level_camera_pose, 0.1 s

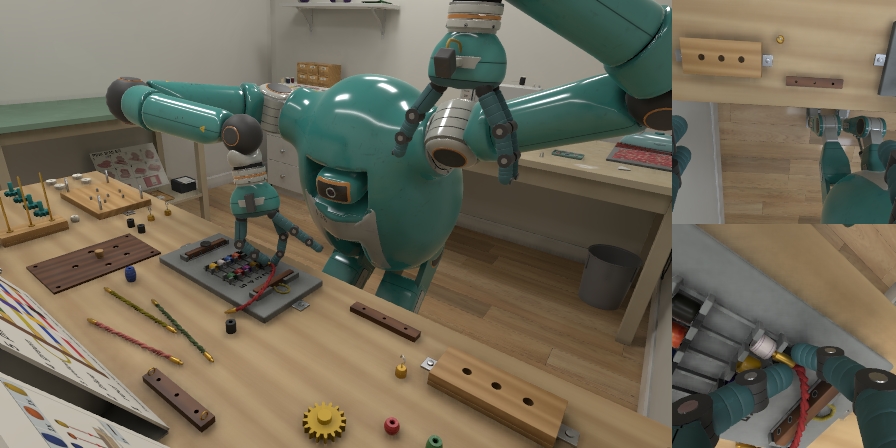R -116 398 694, 18 96 -21, 98 -18 3, 44, tips 0 -3 140, 12 13 149, -12 104 128. L 154 141 525, 0 100 0, -80 0 60, 126, tips 0 75 145, 12 -74 147, -12 -74 147. Base. Camera 434, 2 42 91, 100 -4 0
R471600423518596479598482503044t500500500i500500500m500500500 L539535381500600500420500560126t500500500i500500500m500500500 B500500500

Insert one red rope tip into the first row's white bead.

R471600424518596480598482503048t500492502i500492496m500499500
